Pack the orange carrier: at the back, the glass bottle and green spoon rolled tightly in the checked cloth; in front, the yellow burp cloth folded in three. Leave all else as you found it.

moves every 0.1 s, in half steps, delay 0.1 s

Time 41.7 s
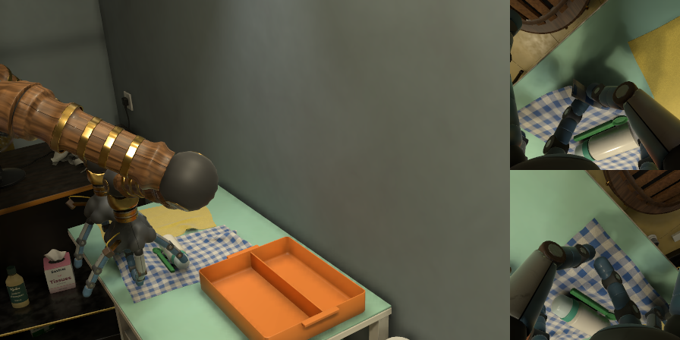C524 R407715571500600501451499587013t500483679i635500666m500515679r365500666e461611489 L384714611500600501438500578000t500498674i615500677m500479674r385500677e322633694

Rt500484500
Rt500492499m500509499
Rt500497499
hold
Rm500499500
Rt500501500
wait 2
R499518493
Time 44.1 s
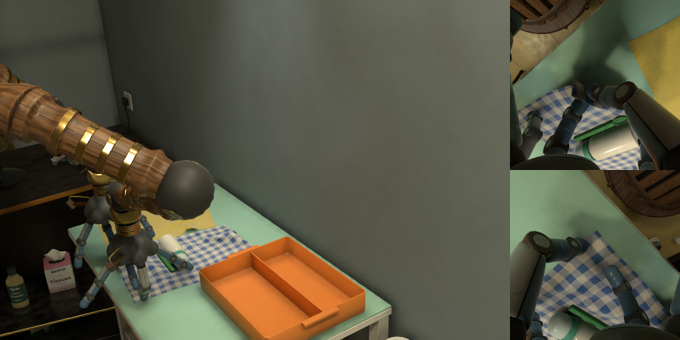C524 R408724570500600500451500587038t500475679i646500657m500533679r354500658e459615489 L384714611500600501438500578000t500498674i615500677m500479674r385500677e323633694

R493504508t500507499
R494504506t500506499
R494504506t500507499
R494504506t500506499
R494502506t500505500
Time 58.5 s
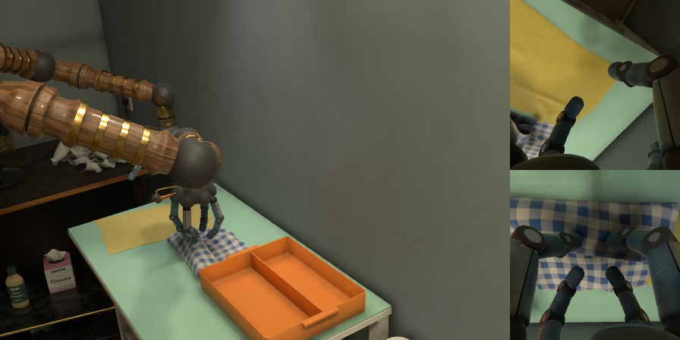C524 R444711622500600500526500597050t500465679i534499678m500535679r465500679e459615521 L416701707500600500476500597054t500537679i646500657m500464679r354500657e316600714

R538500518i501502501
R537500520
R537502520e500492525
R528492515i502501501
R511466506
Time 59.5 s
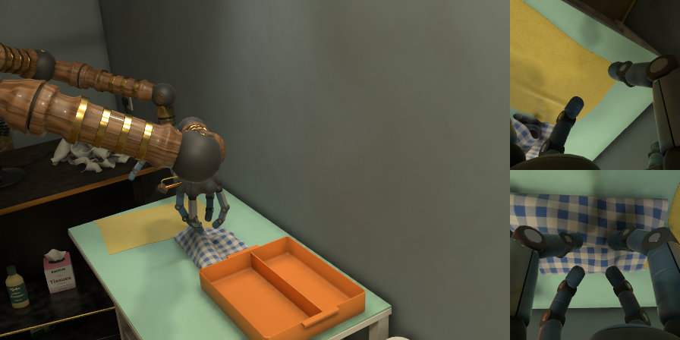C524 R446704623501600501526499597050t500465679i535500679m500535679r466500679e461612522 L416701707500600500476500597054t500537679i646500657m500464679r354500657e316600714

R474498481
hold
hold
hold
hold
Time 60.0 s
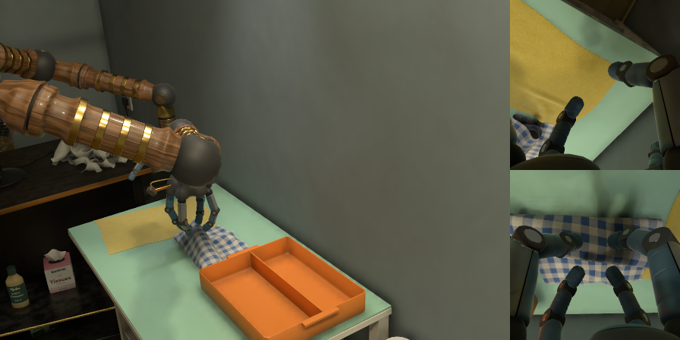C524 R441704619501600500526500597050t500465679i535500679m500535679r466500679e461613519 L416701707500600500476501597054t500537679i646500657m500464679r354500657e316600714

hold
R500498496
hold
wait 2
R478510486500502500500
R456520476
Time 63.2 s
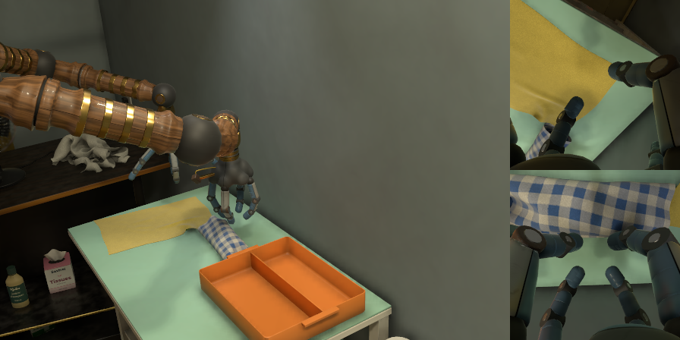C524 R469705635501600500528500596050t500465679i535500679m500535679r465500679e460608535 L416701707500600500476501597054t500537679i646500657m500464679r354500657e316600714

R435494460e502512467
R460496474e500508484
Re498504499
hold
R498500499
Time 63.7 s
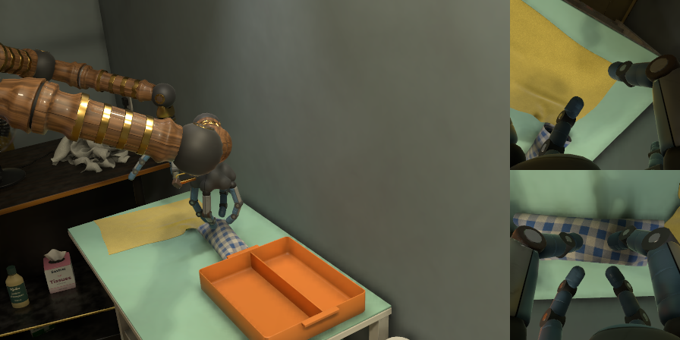C524 R458704628501600500528500596050t500465679i535500679m500535679r465500679e461610526 L416701707500600500476501597054t500537679i646500657m500464679r354500657e316600714

hold
hold
R480508487
R460520478
R451526473500502500500
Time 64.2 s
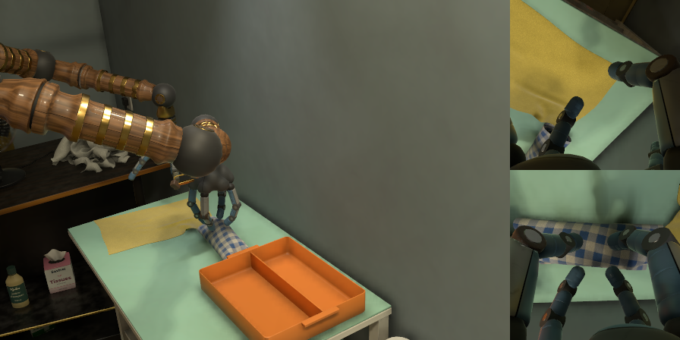C524 R455706627500600500528500596050t500465679i535500679m500535679r465500679e461610526 L416701707500600500476500597054t500537679i646500657m500464679r354500657e316600714

R459524475e492518489
R478528486e494512499
R503530499e492510511
R528512515e496500520
R544492524e500490525
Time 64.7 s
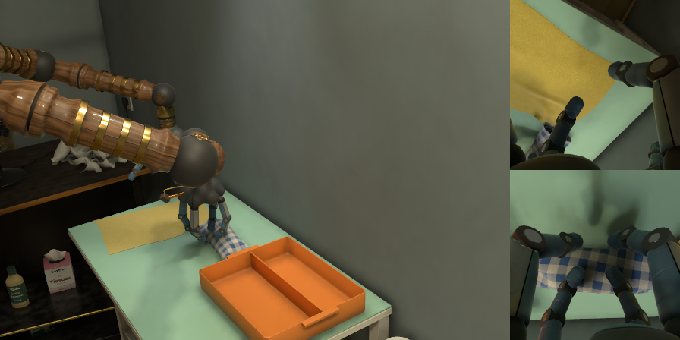C524 R450713624500600500529500596050t500465679i535500679m500535679r465500679e459615523 L416701707500600500476500597054t500537679i646500657m500464679r354500657e316600714

R552484526e502486530
R554488527e500486534
R554496530r499500500e496490537
R553504529e492494539
R551510528e489498542
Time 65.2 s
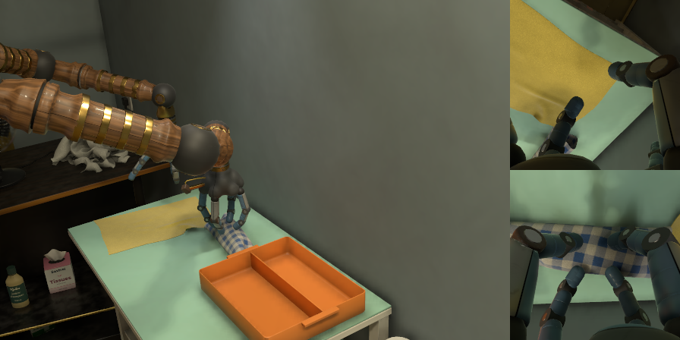C524 R464711633500600499529500596049t500465679i535500679m500534678r466499679e459612531 L416701707500600500476500597054t500537679i646500657m500464679r354500657e316600714

R549514527r499501500e484500542
R540508519e487498536
R529500514m501505503e492494532
R527492513
R527488513m500501500
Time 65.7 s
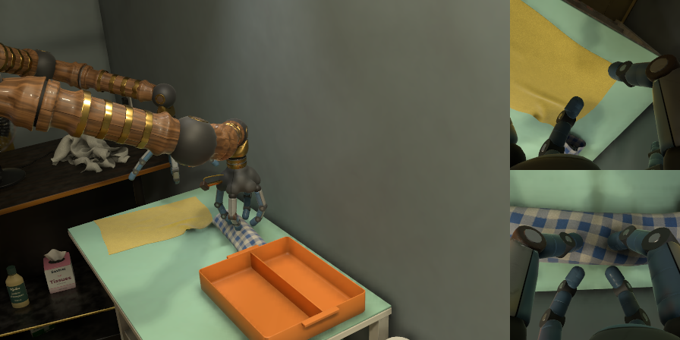C524 R476712639500600499529501596050t500465679i535500679m500535679r465500679e457610540 L416701707500600500476501597054t500537679i646500657m500464679r354500657e316600714

R527492513
R527494513m500499500
R529496514
R526494514
R513474505
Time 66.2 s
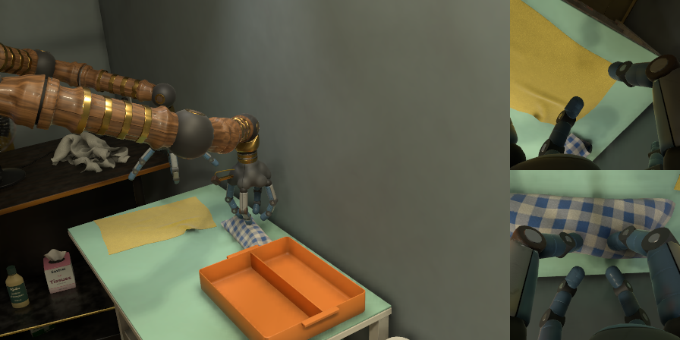C524 R484711644500600499529501596050t500465679i535500679m500535679r465500679e455608547 L416701707500600500476500597054t500537679i646500657m500464679r354500657e316600714

R494456494e514478492
R473464478
R454484468
R444496465
R449498468
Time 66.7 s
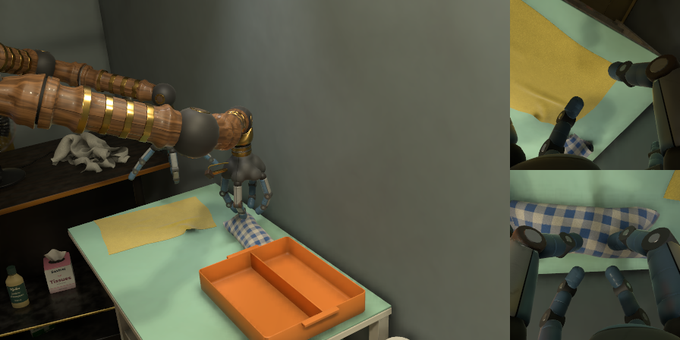C524 R478704640501600500529500596050t500465679i535500679m500535679r465500679e459606541 L416701707500600500476500597054t500537679i646500657m500464679r354500657e316600714

R470498479
R490498493
hold
hold
R503500499t500498500i502500500m500503500r498500500e498496512
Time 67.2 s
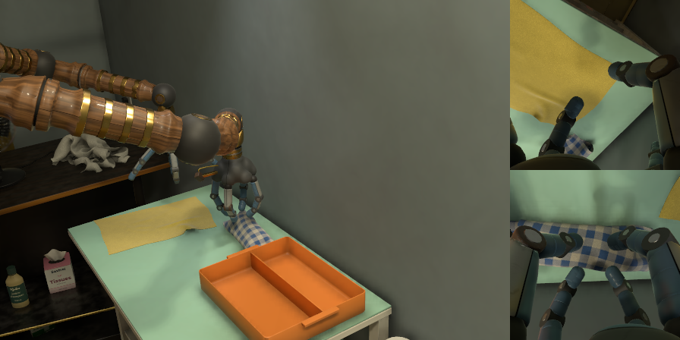C524 R473704637501600500529500596050t500465679i535500679m500535679r465500679e460608536 L416701707500600500476501597054t500537679i646500657m500464679r354500657e316600714

R508504502502502501500t500492500i508500500m500508500r492500500e496496516
R511504506502504501500t500487500i513500500m500513500r487500500
R509504505500504500500t500484500i517500500m500516500r484500500
R509504505t500483500i518500500m500518500r482500500
R509504505501502498500t500483500i518500500m500518500r482500500
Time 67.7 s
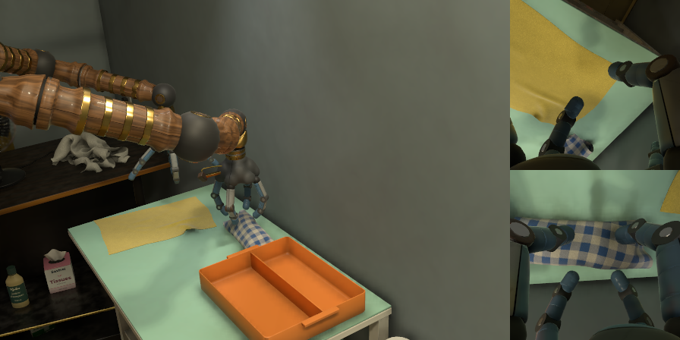C524 R475705639500600500531500595081t500449679i550500679m500550679r450500679e459607538 L416701707500600500476500597054t500537679i646500657m500464679r354500657e316600714

R509504505501504498500t500483500i518500500m500518500r482500500
R509504505t500483500i518500500m500518500r482500500
R509504505500502500500
R509508505500502500500
R506522501
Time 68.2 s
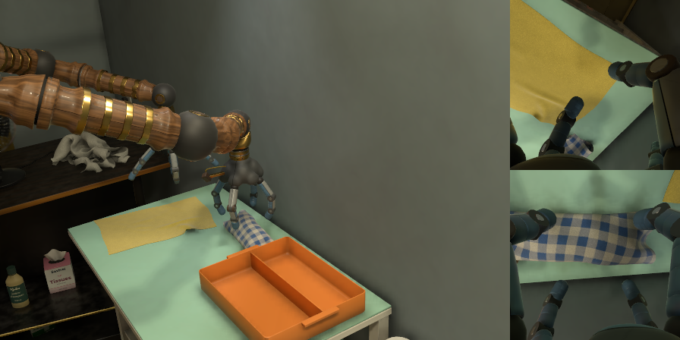C524 R478707641500600500534500594131t500424679i575500679m500575680r425500679e458607541 L416701707500600500476500597054t500537679i646500657m500464679r354500657e316600714

R501536498
R497542496
R499542497
R499542497
R497540496e485514519
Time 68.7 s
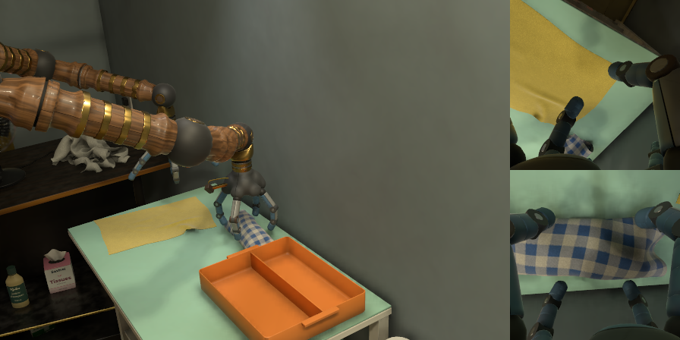C524 R478718641500600500534500594133t500424679i576500679m500576679r424500679e454612545 L416701707500600500476500597054t500537679i646500657m500464679r354500657e316600714

R497522496
R499504497
hold
R500498496t500502500i498500500m500498500r503500500
Rt500508500i492500500m500493500r508500500
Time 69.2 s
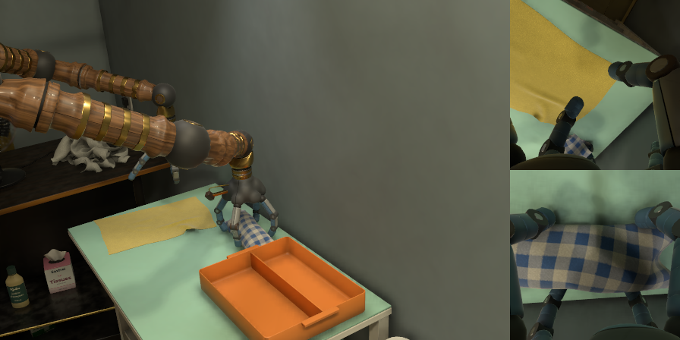C524 R478722641500600500534500594133t500424679i576500679m500576679r424500679e453614546 L416701707500600500476500597054t500537679i646500657m500464679r354500657e316600714

Rt500512500i489500500m500489500r512500500
Rt500511500i489500500m500489500r512500500
Rt500512500i488500500m500488500r512500500
Rt500512500i488500500m500487500r512500500
Rt500513500i487500500m500487500r512500500
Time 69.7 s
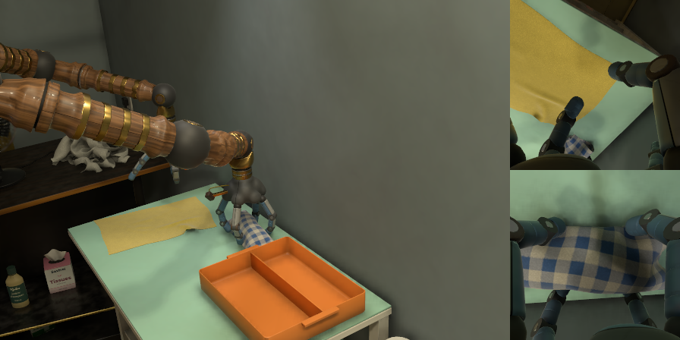C524 R478722641500600500534500594101t500440679i561500679m500561680r440500679e453614546 L416701707500600500476501597054t500537679i646500657m500464679r354500657e316600714

Rt500513499i487500499m500487499r512500500
Rt500506499i488500499m500488499r512499499
Rt500505498i493500498m501493498r507498498
Rt500508498i490501497m501489497r511498497
Rt500511497i486501495m501486495r514499495
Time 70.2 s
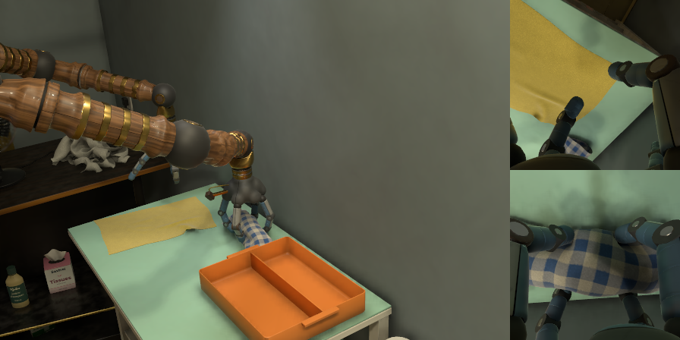C524 R478722641500600500534500594075t500452678i547499678m499547679r452501679e453614546 L416701707500600500476500597054t500537679i646500657m500464679r354500657e316600714

Ri488501496
Rt500509498i490502498r511498497
hold
Rt500509498
Ri491503497r511497497
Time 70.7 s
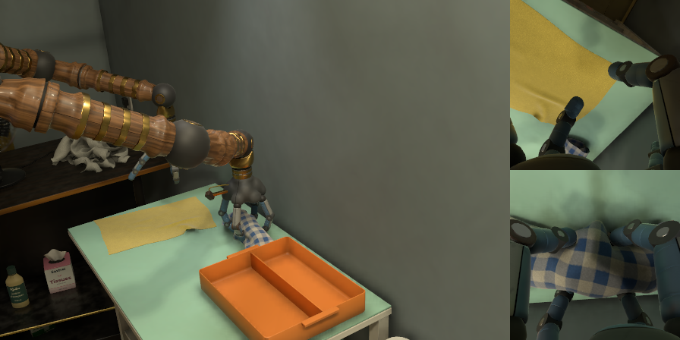C524 R478722641500600499534501594067t500455678i541497677m499541677r456503677e453614546 L416701707500600500476500597054t500537679i646500657m500464679r354500657e316600714

Rt500509497m501491497
Rt500509497m501491498
Ri492503498
hold
Ri492503498r510496497
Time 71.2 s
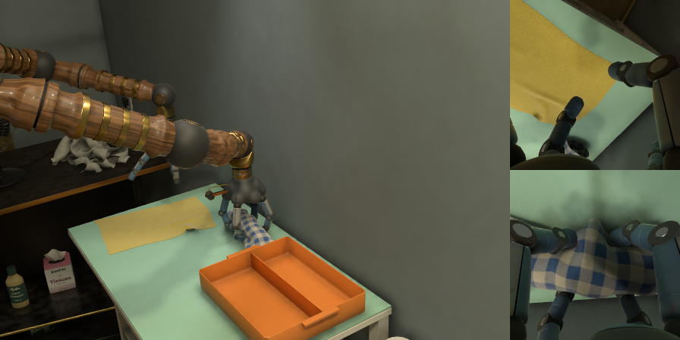C524 R478722641500600499534501594063t500456678i540497676m498539677r457504677e453614546 L416701707500600500476500597054t500537679i646500657m500464679r354500657e316600714

hold
Rr510496497
Rt500509497
hold
hold
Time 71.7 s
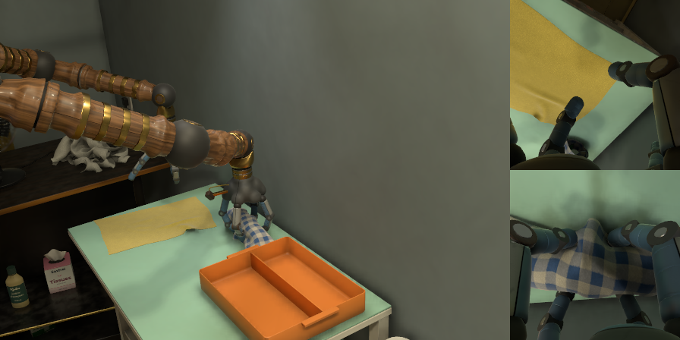C524 R478722641500600499534501594063t500457678i539496676m498539677r458505677e453614546 L416701707500600500476500597054t500537679i646500657m500464679r354500657e316600714

hold
Rt500509498
hold
Rm502492497r510495497
R499492502i492504498r511495497
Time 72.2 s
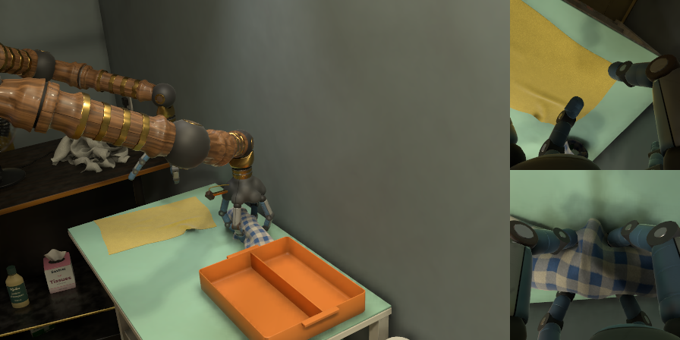C524 R478722641500600499534501594062t500457678i539496676m498539677r458505677e453614546 L416701707500600500476500597054t500537679i646500657m500464679r354500657e316600714

R495480504i493504498r510495497
R494460506i494503499m502493499r509495498
R493440508t500507498i496503499m502495499r508495498
R495422504t500506498i497503499m502496499r507495498
R496416498t500505499i498503500m502497499r506495499e519462494
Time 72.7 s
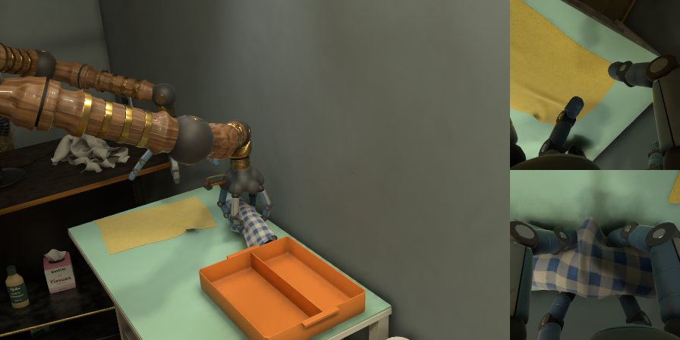C524 R477713643501600500534500594061t500458678i538497677m498538677r458505678e455611545 L416701707500600500476501597054t500537679i646500657m500464679r354500657e316600714

R501412494t500504499i500503500m502499500r504495500e521458491
R505416487499498502500t500503499i501503501m502500500r503495500e520462488
R516434466499496502500t500503499m502500500r503495499e522472473
R529454443500494500500i501502500m502500500r502495499e523480453
R536476429t500503499m501500500e520490443
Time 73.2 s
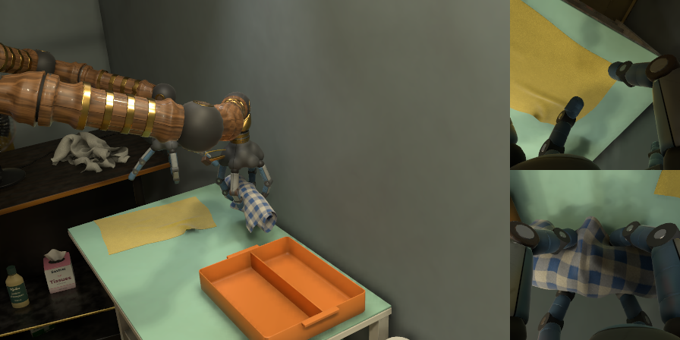C524 R480692638501600500532500595064t500457679i540499678m499540678r456505679e462601538 L416701707500600499476501597054t500537679i646500657m500464679r354500657e316600714

R539490423499496502500i501501500m501500500r502495500e514498441
R540498422499494502500t500502499m501500500e512500445
R539498423m501500500e510498444
R539498423499496502500e507498445
R539496423499496502500t500504499i498501500m501498500r505497499e505498448
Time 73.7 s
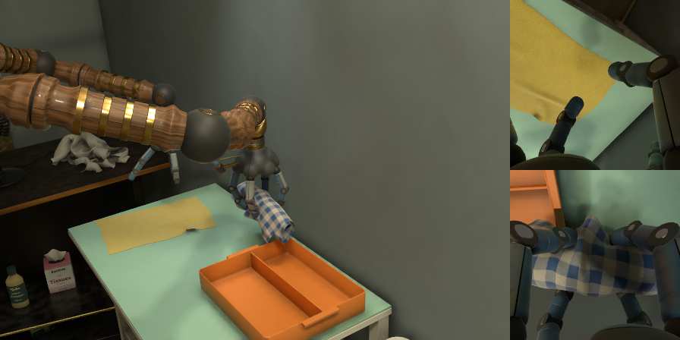C524 R491691618501600501528499596066t500456679i542499679m499541679r454503679e467600519 L416701707500600500476501597054t500537679i646500657m500464679r354500657e316600714

R539496423500496500500t500505499i497501499m501497499e504498447
R539496423500496500500e503496449
R539498423498496499500t500504499i498501499m501498499e501496453
R539498423498496499500i499501500m501499500r504497499e500496454
R538496425e498496453
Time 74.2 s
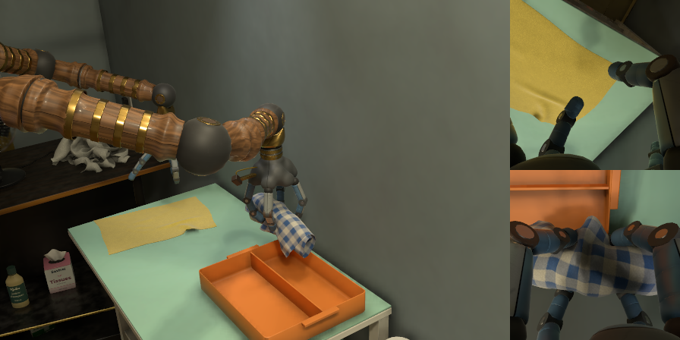C524 R502691597501600500524499597065t500456679i542499678m499541679r455503680e468599502 L416701707500600500476500597054t500537679i646500657m500464679r354500657e316600714

R538496425t500503499i500501500m501500500r503497499e497496455
R539498423e496494457
R538502425e495498463
R532518438e493508476
R521536452e493518492
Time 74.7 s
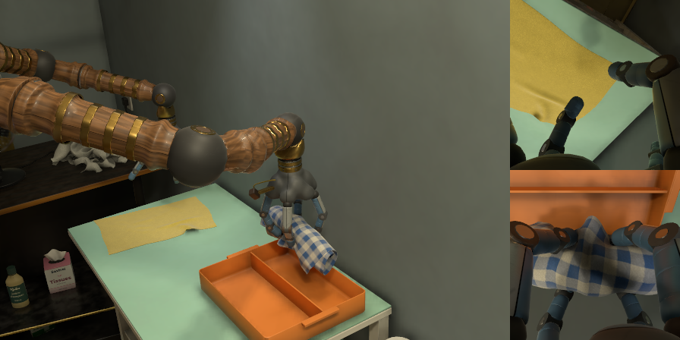C524 R513692577500600501523499597066t500456679i542500679m499542679r454503680e466598487 L416701707500600500476500597054t500537679i646500657m500464679r354500657e316600714

R512530474
Rr503497499
R498496499
hold
hold
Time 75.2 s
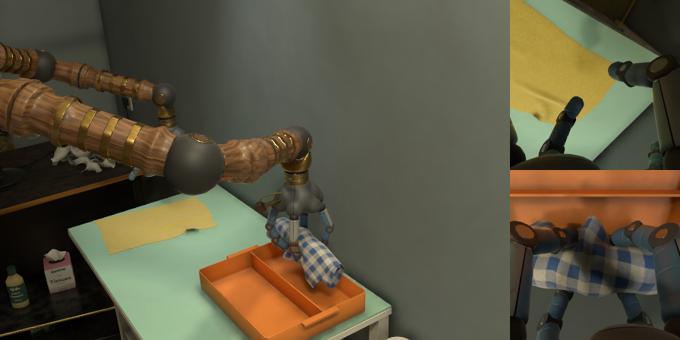C524 R515697573500600500523500597067t500456679i543500679m499542679r454503680e465600484 L417701707500600500476500597054t500537679i646500657m500464679r354500657e316600714

hold
hold
R497496501
hold
hold
hold
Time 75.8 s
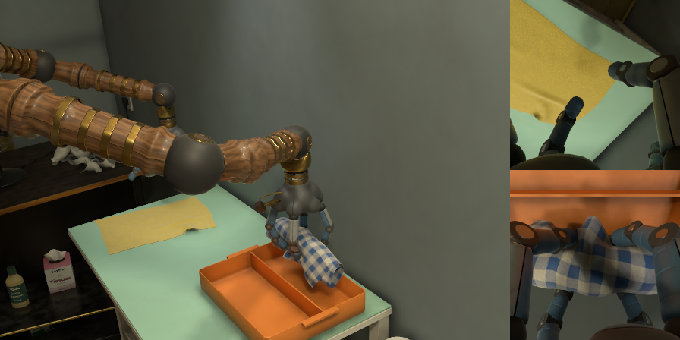C524 R515697573500600500523500597067t500456679i543500679m499542679r454503680e465600484 L417701707500600500476500597054t500537679i646500657m500464679r354500657e316600714

hold
hold
hold
hold
R496530498
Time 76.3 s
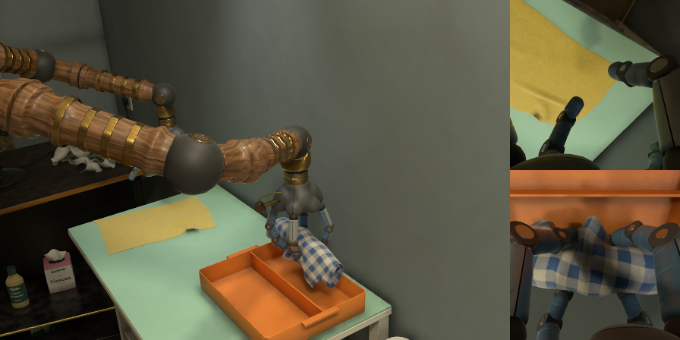C524 R515697573500600500523500597067t500456679i543500679m500542679r454503680e465600484 L416701707500600500476500597054t500537679i646500657m500464679r354500657e316600714

R493566496
R488582493e488542523
R489576492e489536521
R491554495e490528518
R495532497e495520518
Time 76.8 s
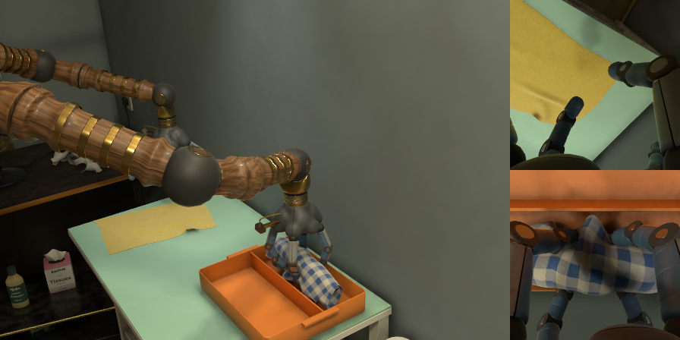C524 R514714572500600500523500597067t500456679i543500679m500542679r454503680e462608487 L417701707500600500476500597054t500537679i646500657m500464679r354500657e316600714

R496520498e498514520
R496520500t500502499i500501500m500499500e498512517
R498512499t500499499i503500500m500503500r500497499
Rt500492500i510500500m501509500r494497499
Rt500488500i514499500m501513500r490497500
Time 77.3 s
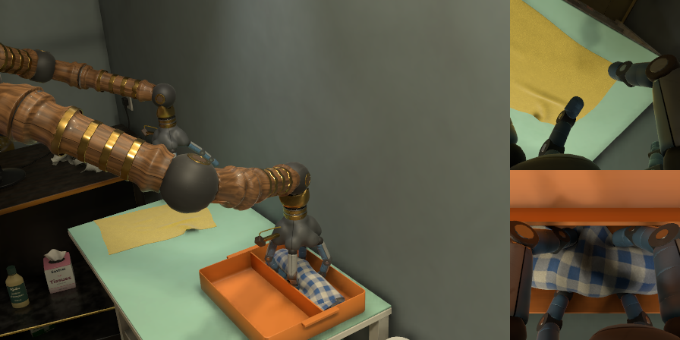C524 R514721572500600500523500597068t500456679i543501679m499544679r453503679e461612489 L416701707500600500476500597054t500537679i646500657m500464679r354500657e316600714

Rt500489500i514499501m501511500r491498500
Rt500493500i515498501m500509500r492500500
Rt500493500i515496501m498509500r492501500
Rt500493500i517496501m497509500r491502500
Rt500492501i518495501m497510500r491503500
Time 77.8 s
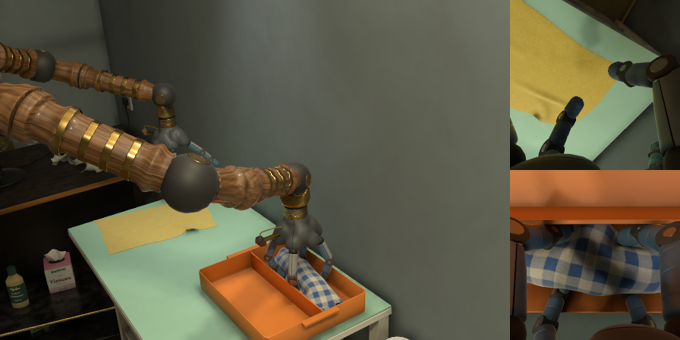C524 R514721572500600500524500597086t500447678i548503678m502552679r448498679e461612489 L416701707500600500476500597054t500537679i646500657m500464679r354500657e316600714

Rt500492501i519494501m496511500r490504500
Rt500492501i520493501m495512500r489505500
Rt500491501i521492501m494513500
Ri522491501m493515501r487506501
Rt500490501i524490501m493516501
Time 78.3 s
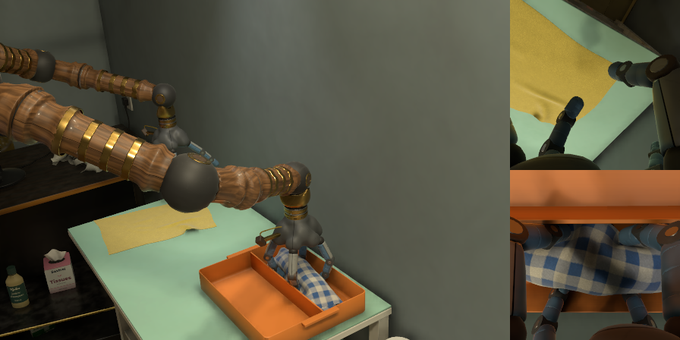C524 R514721572500600500524500597086t500446678i550504678m503551678r448497678e461612489 L416701707500600500476500597054t500537679i646500657m500464679r354500657e316600714

Ri525490501m492517501r486507501
Rt500489501i526489500m491518500r485508500
Ri528488500r484508500
Rt500488501i529487500m490520500
Ri530487500m489521501r483509501
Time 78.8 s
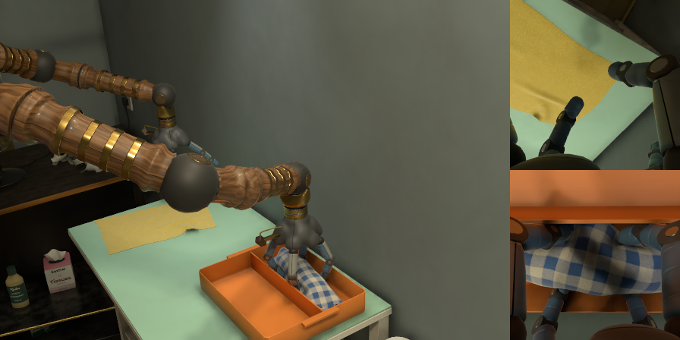C524 R514721572500600500524500597086t500446678i550504678m503551678r447497678e461612489 L416701707500600500476500597054t500537679i646500657m500464679r354500657e316600714

Ri532486500m488522501r482510501
Rt500487502i533485500m488523501r481510501
Ri534484499m487524500r481511500
Rt500486501i535483499r480511500
Rt500486501i536483498m486525500r480512500
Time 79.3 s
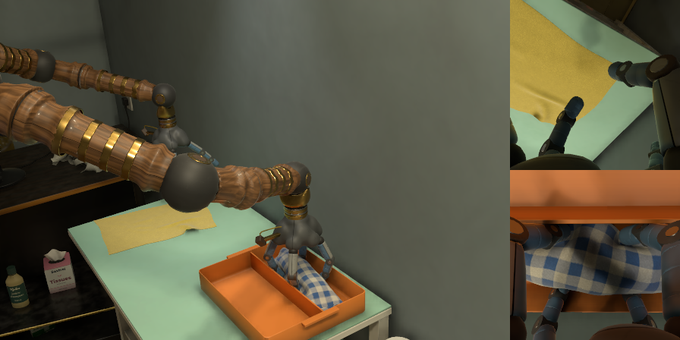C524 R514721572500600499524500597087t500445679i550504678m504552678r447497679e461611490 L416701707500600500476500597054t500537679i646500657m500464679r354500657e316600714

Rt500485501i538482498m485526500r479512500
Ri539481498m484527500r478513500
Rt500484501i540481498
Ri541480497m483528499r477514500
Rt500483501i542479497m482529499
Ri543478496m481529498r476515499
Rt500482501i544478496m481530498
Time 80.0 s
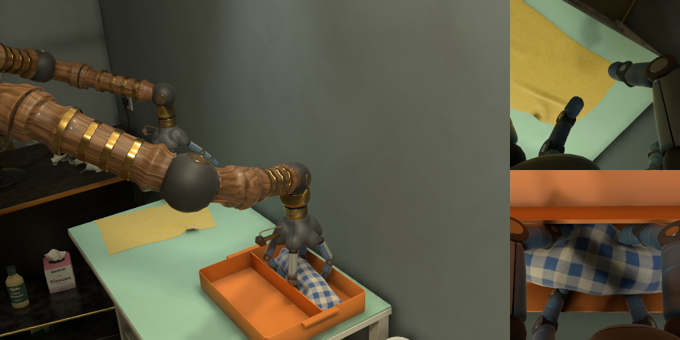C524 R514721572500600500524500597088t500446679i551504678m504553679r446497679e461612489 L416701707500600500476500597054t500537679i646500657m500464679r354500657e316600714

Ri545477496m480531498r475516499
Rt500481501i546476495
Rm479532497r474517499
Ri546475495m478533497
Rt500480501i546474495m477534497r473518498
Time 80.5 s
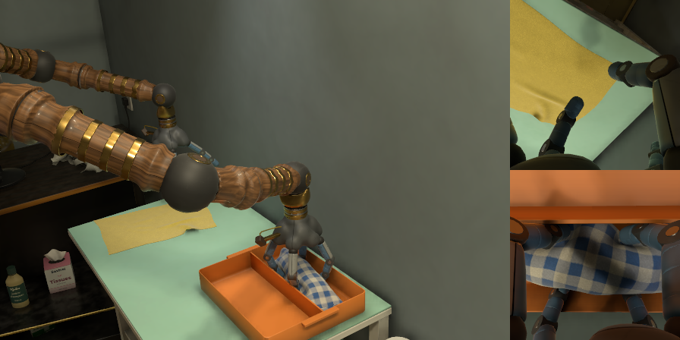C524 R514721572500600500524500597088t500445679i551504679m504553679r446497679e461612489 L416701707500600500476500597054t500537679i646500657m500464679r354500657e316600714

hold
Rt500479501i547473494m476535496r472519498
Ri547472494m475536496
Rm475537496r471520498
Rt500478501i547471494m474538496r470521498
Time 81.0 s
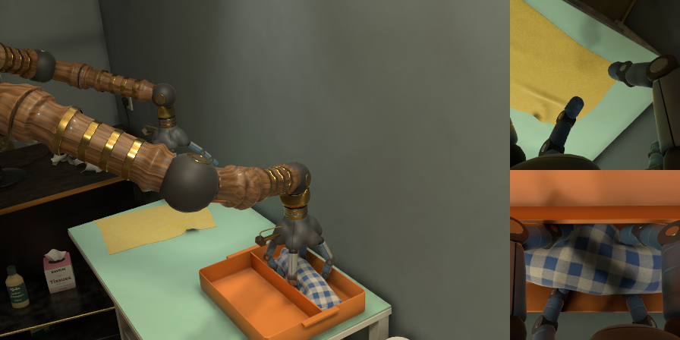C524 R514721572500600499524500597088t500445679i551504679m503552679r446497679e461612489 L416701707500600500476500597054t500537679i646500657m500464679r354500657e316600714

Ri547470494m474539495r470521497
Rt500477501m473539495r469522497
Ri547469494m472540495
Rt500476501i547468493m472541494
Ri547467493m471541494r468523497
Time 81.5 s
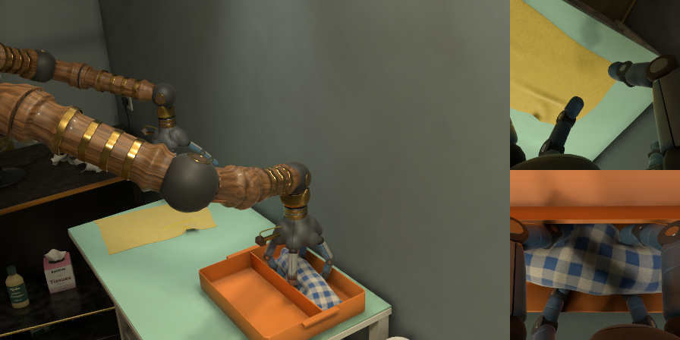C524 R514721572500600499524500597088t500445679i551504679m503553679r446497679e461612489 L416701707500600500476500597054t500537679i646500657m500464679r354500657e316600714

Rm471542493r468523496
Rt500475500i547466492m470542493r467524496
Ri547465492m469542493
Rt500474500r466525496
R496500500m468541493
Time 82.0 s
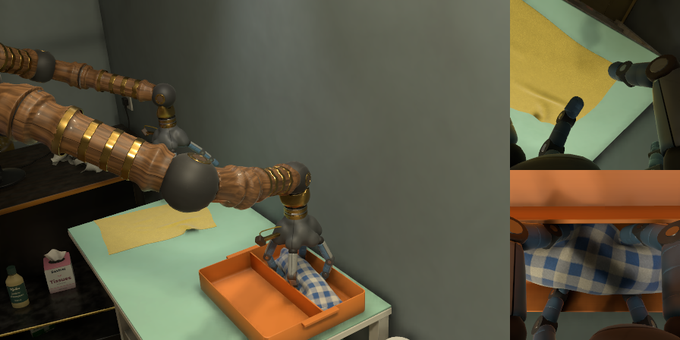C524 R514720572500600500524500597089t500445678i552504679m503553679r446497679e461611489 L416701707500600500476500597054t500537679i646500657m500464679r354500657e316600714

R498486499m467541493r466526496
R498470499t500475501r466526495
R498456499m466541492r466526495
R498454499t500480501
R497472496t500498500i504491499m493505499r498502500
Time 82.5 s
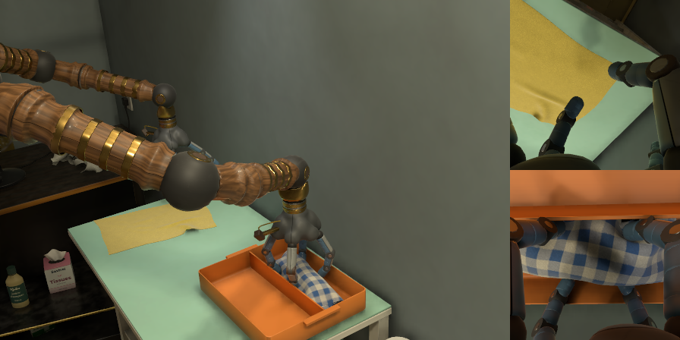C524 R514715572501600500524500597107t500435679i561499679m496561679r436506679e462609487 L417701707500600500476500597054t500537679i646500657m500464679r354500657e316600714

Rt500509499i486503499m506487500r515493500
R498496499t500515497i478506497m508480498r522492498
Rt500513498i480507497m508481498r519493498
Rt500508499m504488499r512497498
Rt500497502i510501503m502509503r492499503
